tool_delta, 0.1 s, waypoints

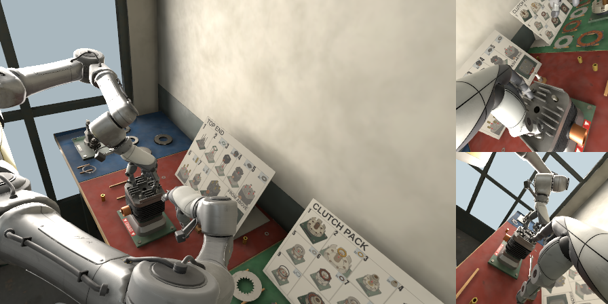R -76 661 605, -20 94 28, -55 -34 76, 74, tips 9 -10 133, 16 112 134, 7 47 81, -11 43 71. L -200 728 791, 1 100 0, -100 1 0, 32, tips 13 -17 134, 17 -81 136, 7 -48 68, -11 -47 61. Base. Camera 1757, 6 58 82, 99 -11 0

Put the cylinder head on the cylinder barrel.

R500500500500501499499t500500500i500500500m499500500r500500500 L500500500499499499503t500500500i499495500m500501510r500502507 B500499500
